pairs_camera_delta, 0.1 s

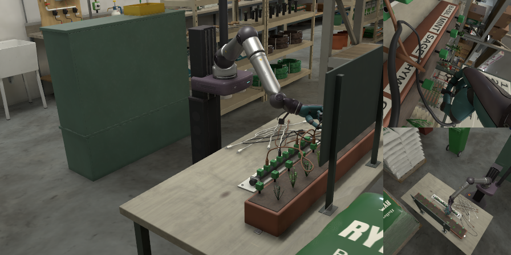R 572 3 1690, 45 66 -60, 88 -21 43, 0, tips 18 36 106, 18 57 108, 6 45 62, -10 43 56, -22 42 51. Base. Camera 845, -6 -92 -38

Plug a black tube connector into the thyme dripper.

position x=+0 y=+2 z=+1 grip=-1 thumb thumb_x=+1 thumb_y=+16 thumb_z=-9 index index_x=+4 index_y=-16 index_z=-11 middle middle_x=+0 middle_y=+0 middle_z=+0 ring ring_x=+0 ring_y=-1 ring_z=+0 little little_x=+0 little_y=+0 little_z=+0
